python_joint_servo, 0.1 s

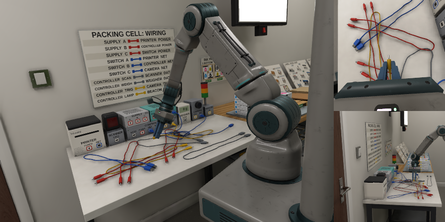R joints -1 32 -12 112 51 46 -123, 556 38 79, 13 45 -88, 96 -27 0, 10. Torso joints 480. Base. Camera -139 569 415, 73 -64 -25, -68 -73 -10
arm.servo_j([-0.026, 0.561, -0.201, 1.947, 0.895, 0.795, -2.138])
arm.gripper.move(0.010)
torso.move(0.480)
base.move(0.000, 0.000, 0.000)

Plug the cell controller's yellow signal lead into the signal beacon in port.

arm.servo_j([-0.029, 0.476, -0.288, 1.924, 0.840, 0.888, -2.023])
arm.gripper.move(0.000)
